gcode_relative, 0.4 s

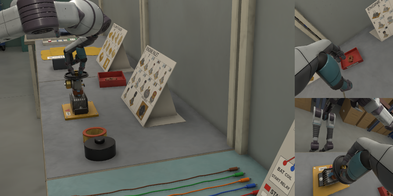R 592 -107 200, -1 -3 -100, -79 61 -1, 3, tips 20 41 152, 25 74 154, 8 56 78. L 615 336 305, 0 0 -100, -100 5 0, 80, tips 21 -8 153, 34 -108 155, 9 -108 154. Base. Camera 382 -1827 628, 28 91 -31, 95 -31 -3

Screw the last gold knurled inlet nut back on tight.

T1 G91 G1 X-0.8 Y-0.4 Z-0.3 A0.3 B-0.1 C-44.4 S0.0
T1 M100 (thumb) -4.5 -14.0 5.5
T1 M100 (index) -2.2 14.1 6.4
T2 G91 G1 X0.0 Y0.0 Z0.0 A0.0 B0.0 C0.0 S79.5
